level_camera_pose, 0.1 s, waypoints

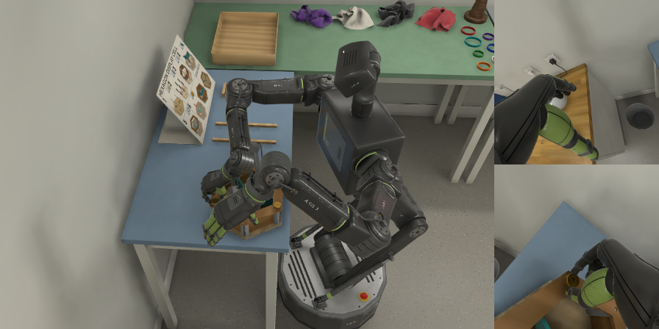R -152 1243 948, 0 100 0, -100 0 9, 11, tips 14 27 125, 17 62 126, 7 45 69, -10 41 63, -21 40 56. L -64 920 618, 1 100 0, 97 -1 26, 96, tips 15 12 123, 21 -106 124, 4 -106 125, -13 -107 122, -28 -104 102. Base. Camera 2207, -2 75 67, 100 3 0
R462811487500600500400500509011t500500500i500500500m500500500r500500500l500500500 L484730404501600500597499526096t500500500i500500500m500500500r500500500l500500500 B500500500

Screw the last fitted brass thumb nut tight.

R462811487500600500400500509000t505518494i501483494r500500499l501500499 L484730405500600500597500526096
